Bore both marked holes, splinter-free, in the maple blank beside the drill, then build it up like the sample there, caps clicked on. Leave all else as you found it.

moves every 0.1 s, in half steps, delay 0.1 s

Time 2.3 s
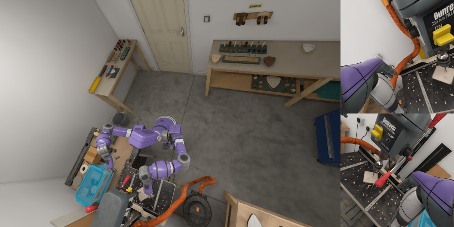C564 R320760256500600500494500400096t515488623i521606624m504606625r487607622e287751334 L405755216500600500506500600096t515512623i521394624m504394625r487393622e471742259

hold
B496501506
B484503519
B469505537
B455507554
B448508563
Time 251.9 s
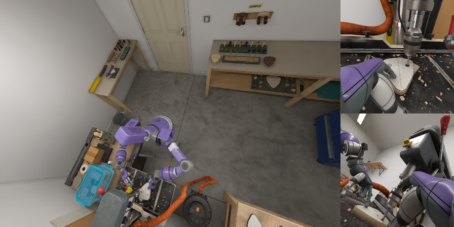C564 R334815216559554440537416461096t515487623i521606624m504606625r487607622e278841318 L372830212442581512513495599057t515502624i515404625m506457574r490460566e474776251

hold
hold
R492504491502502500500
R491506488r498499501
R491506486504502499500
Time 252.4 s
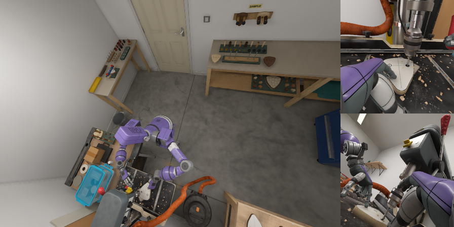C564 R334816216559554440537416461096t515488623i521606624m504606625r487606621e278841317 L372830212442581512513495599056t515502624i515405626m506457574r490460566e474776251

R491506486504502499500 Li499499499
R491508486502504502500
R490508484
R490508484
R490508484504502499500
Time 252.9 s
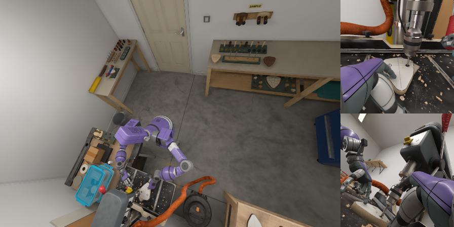C564 R333817214557555439539417460096t515488623i521606624m504606625r489607621e279840316 L372830212442581512513495599057t515502624i515404625m506457574r490460566e474776251

Rr496497501 Li499500500
Rr495497501
hold
hold
Li499501500
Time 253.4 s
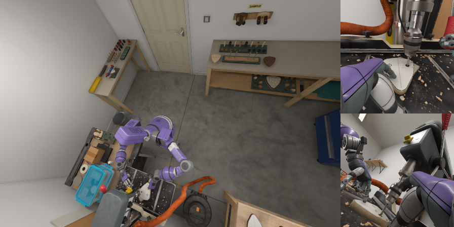C564 R333817213557556440539417460096t515488623i521606624m504606625r488607621e279840315 L372830212442581512513495599057t515502624i515404625m506457574r490460566e474776251

hold
hold
R494502493
Rr496497501
hold
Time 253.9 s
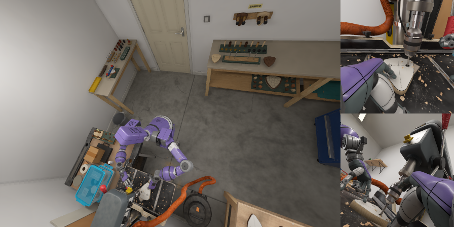C564 R333817213557556440539417460096t515488623i521606624m504606625r488607621e279840315 L372830212442581512513495599057t515502624i515404625m506457574r490460566e474776251

hold
hold
hold
hold
hold
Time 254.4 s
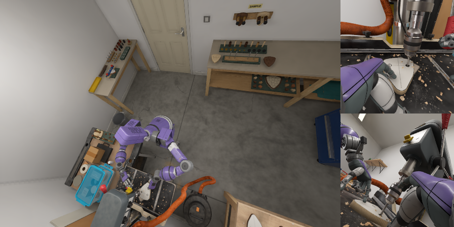C564 R333817213557556440539417460096t515488623i521606624m504606625r487607622e279840315 L372830212442581512513495599057t515502624i515404625m506457574r490460566e474776251

Rr497498501
Rr498498501
hold
hold
hold
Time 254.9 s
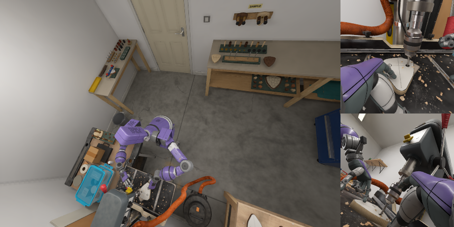C564 R333818212557556440539417460096t515488623i521606624m504606625r486607622e279840315 L372830212442581512513495599056t515502624i515404625m506457574r490460566e474776251

Rr499498501
hold
hold
hold
Rr499498500
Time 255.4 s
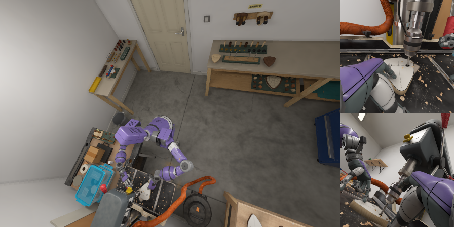C564 R333818212557556440539417460096t515488623i521606624m504606625r487607622e279840315 L372830212442581512513495599056t515502624i515404625m506457574r490460566e474776251

hold
hold
hold
hold
hold
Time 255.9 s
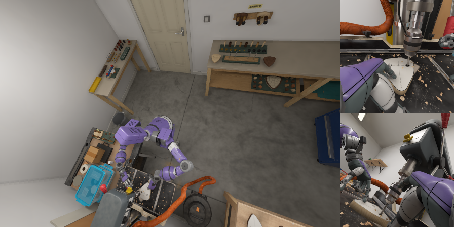C564 R333818212557556440539417459096t515488623i521606624m504606625r487607622e279840315 L372830212442581512513495599056t515502624i515404625m506457574r490460566e474776251

hold
hold
hold
hold
hold
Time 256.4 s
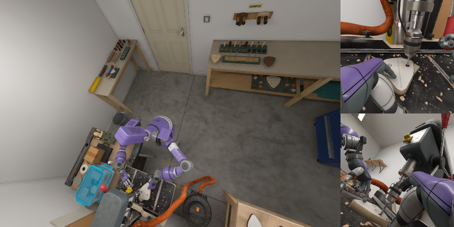C564 R333818212557556440539417459096t515488623i521606624m504606625r487607622e279840315 L372830212442581512513495599056t515502624i515404625m506457574r490460566e474776251

Li499500501
hold
hold
hold
Li499499499
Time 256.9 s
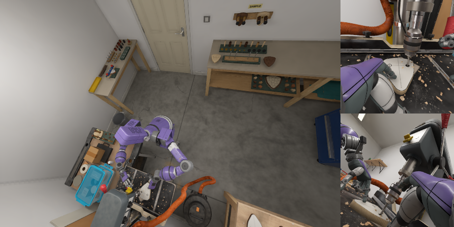C564 R333818212557556440539417459096t515488623i521606624m504606625r488607622e279840315 L372830212442581512513495599056t515502624i515405626m506457574r490460566e474776251

Li499498499
Li499499499
Li499500499
Rr499499501
hold
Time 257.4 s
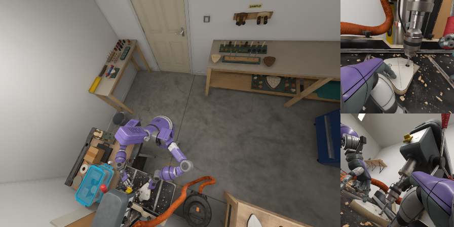C564 R333818212557556440539417459096t515488623i521606624m504606625r488607622e279840315 L372830212442581512513495599057t515502624i515404625m506457574r490460566e474776251

hold
hold
Rr498498500
hold
Li499501500
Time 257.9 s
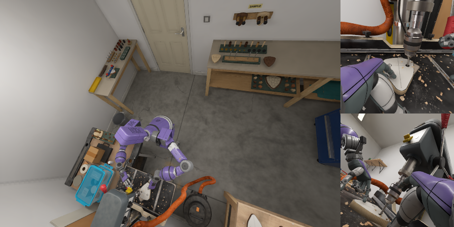C564 R333818212557556440539417459096t515488623i521606624m504606625r488607622e279840315 L372830212442581512513495599057t515502624i515404625m506457574r490460566e474776251

hold
hold
Rr497498501
hold
Li499501501
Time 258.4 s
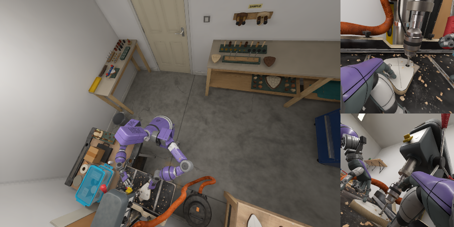C564 R333818212557556440539417459096t515488623i521606624m504606625r488607621e279840315 L372830212442581512513495599057t515502624i515404625m506457574r490460566e474776251

hold
hold
hold
Li499501500
hold
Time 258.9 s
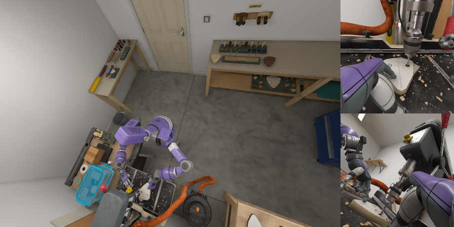C564 R333818212557556440539417459096t515488623i521606624m504606625r487607622e279840315 L372830212442581512513495599056t515502624i515404626m506457574r490460566e474776251

hold
hold
hold
Li499501499
hold
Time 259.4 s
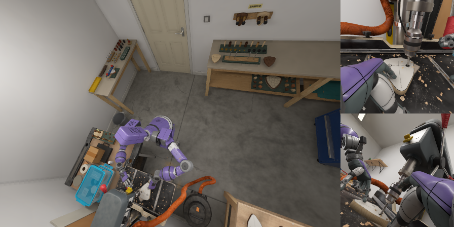C564 R333818212557556440539417459096t515488623i521606624m504606625r487607622e279840315 L372830212442581511513495599056t515502624i515404626m506457574r490460566e474776251

Rr498498500
hold
hold
hold
hold
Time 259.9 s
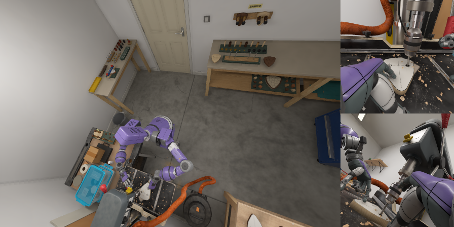C564 R333818212557556440539417459096t515488623i521606624m504606625r487606621e279840315 L372830212442581512513495599057t515502624i515404625m506457574r490460566e474776251

Rr499499501 Li499502501
hold
hold
Rr498499501
hold
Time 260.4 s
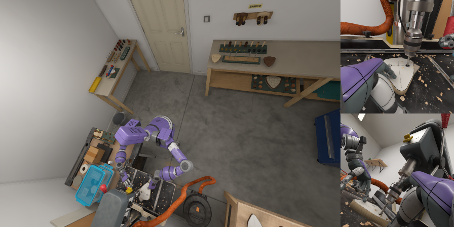C564 R333818212557556440539417459096t515488623i521606624m504606625r488607622e279840315 L372830212442581512513495599056t515502624i515404625m506457574r490460566e474776251

hold
hold
hold
Rr498498500
Rr498497500
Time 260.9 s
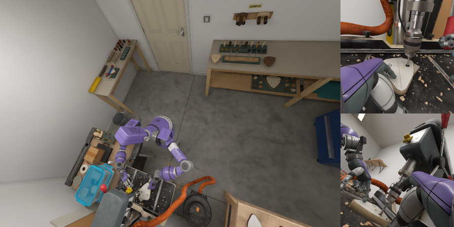C564 R333818212557556440539417459096t515488623i521606624m504606625r488608622e279840315 L372830212442581512513495599056t515502624i515404625m506457574r490460566e474776251

hold
hold
hold
hold
hold
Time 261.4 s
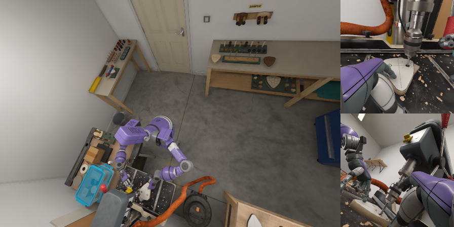C564 R333818212557556440539417459096t515488623i521606624m504606625r488606621e279840315 L372830212442581512513495599056t515502624i515404625m506457574r490460566e474776251

hold
Rr497499501 Li499501500
hold
hold
hold
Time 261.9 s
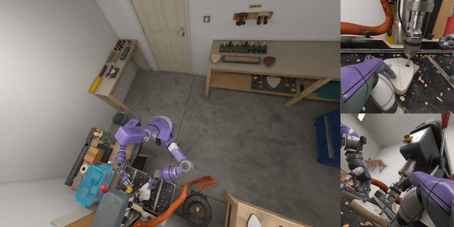C564 R333818212557556440539417459096t515488623i521606624m504606625r487607622e279840315 L372830212442581512513495599056t515502624i515404625m506457574r490460566e474776251

hold
hold
hold
hold
R502490518501500494500r498498501e489494515
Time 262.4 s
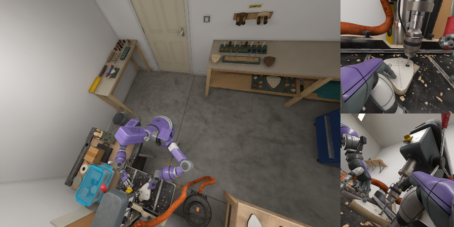C564 R333818212557556440539417459096t515488623i521606624m504606625r487607622e279840315 L372830212442581512513495599056t515502624i515404625m506457574r490460566e474776251

R510478539500498490500
R513468550499496488500
R513466548499496488500
R512462545499496488500r499498500
R511458543499494488500
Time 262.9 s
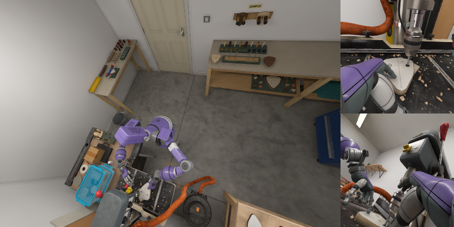C564 R336812222562552441535415461096t515488623i521606624m504606625r487607622e276840321 L372830212442581512513495599057t515502624i515404625m506457574r490460566e474776251

R511454541499494486500
R510452539499496486500
R510448535501496487500
R507444533501494487500r499499501
R506440529501494485500
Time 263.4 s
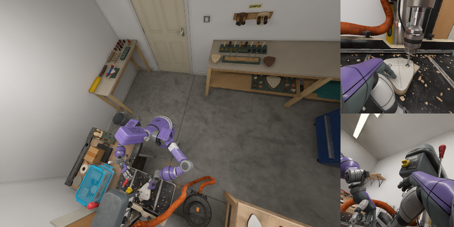C564 R340798234570544444528411464096t515488623i521606624m504606625r487607621e272836325 L372830212442581512513495599056t515502624i515404625m506457574r490460566e474776251

R506440525499494486500e485478497
R504440520499494488500e484476491
R502436518501494487500
R501436514501494487500
R500434508501494487500r499498500
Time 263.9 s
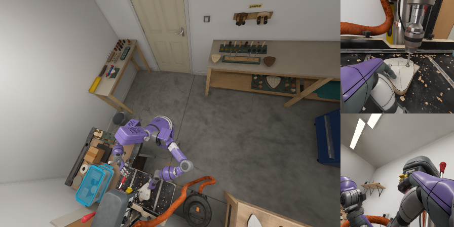C564 R342783240577537448521408466096t515488623i521606624m504606625r487607622e269831323 L372830212442581512513495599056t515502624i515404625m506457574r490460566e474776251

R498434502501494487500
R496434499501492485500
R493434497503492485500
R491432496503494487500
R491430498509498486500e480446484
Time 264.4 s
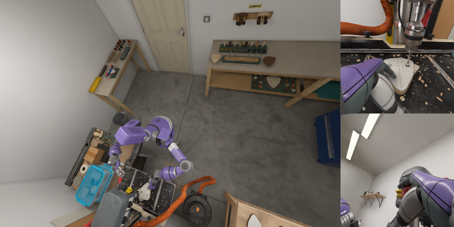C564 R342766242584529454513407466096t515488623i521606624m504606625r487607621e268826316 L372830212442581511513495599056t515502624i515405625m506457574r490460566e474776251

R492426500517500482500r500498501e467422499
R490424500522502481500e463408508
R489424498527504482500e467406509
R490424492527504482500r501497501e478412503
R491424486526504480500e490424492
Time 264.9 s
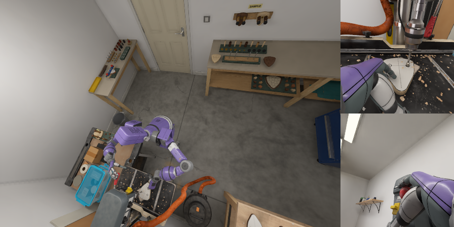C564 R341747241588524458501412452096t515488623i521606624m504606625r487608621e261807314 L372830212442581511513495599056t515502624i515405625m506457574r490460566e474776251

R491426477526504480500
R489432470527504482500
R486434464527504482500
R485436460527502482500
R485438458527502484500r500497500
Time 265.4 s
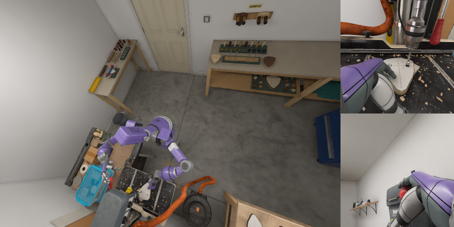C564 R339728235590520461487427433096t515488623i521606624m504606625r488607622e262791308 L372830212442581511513495599056t515502624i515405625m506457574r490460566e474776251

R484442454527502484500
R483446450529504483500
R482452447529504483500 Li499500500
R482456445529502483500
R481460441529500483500r500498501
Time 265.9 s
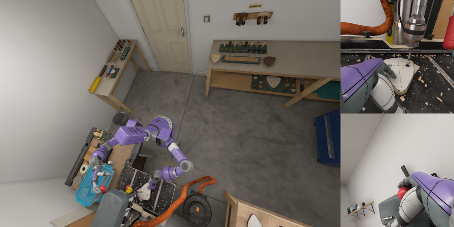C564 R335714224592516465477448417096t515488623i521606624m504606625r488606621e268779297 L372830212442581511513495599056t515502624i515405625m506457574r490460566e474776251

R480468437529502483500
R480474435529502483500e538454469
R477478433529502483500e540452475
R477484431528500486500
R477494431526500488500i499498501r500501500
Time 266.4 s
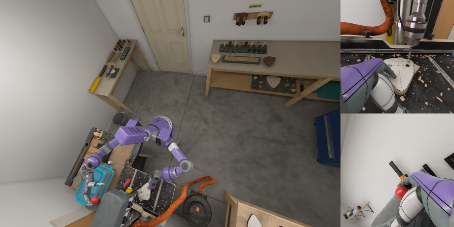C564 R329705206594511469472477407096t515488623i522607623m504607625r488605622e281765287 L372830212442581511513495599056t515502624i515404625m506457574r490460566e474776251

R480498437522500489500
R489500459515502493500i499497501r500502499
R497500486
hold
hold
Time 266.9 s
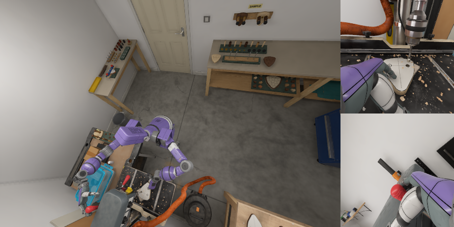C564 R326704196595509471471492405096t515488623i521605624m504607625r488607621e288760283 L372830212442581511513495599056t515502624i515404626m506457574r490460566e474776251

hold
Ri500501500
hold
hold
hold
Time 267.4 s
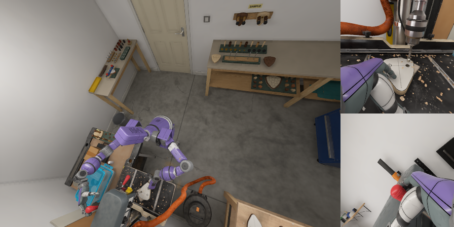C564 R326704196595509470471492405096t515488623i521606624m504607625r488607621e288760283 L371830212442581512513495599056t515502624i515404625m506457574r490460566e474776251

Ri501499500 Li499500499
hold
hold
hold
R466498503
